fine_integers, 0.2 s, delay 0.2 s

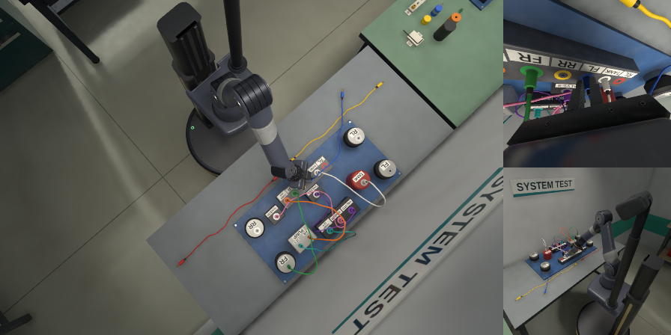R 532 16 74, 45 36 -82, -62 78 0, 12. Base. Camera 466 -250 1370, -10 10 -99, 68 73 0
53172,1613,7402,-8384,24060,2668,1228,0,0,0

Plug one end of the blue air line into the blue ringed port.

53162,1579,7444,-8386,24069,2667,2628,2,6,0
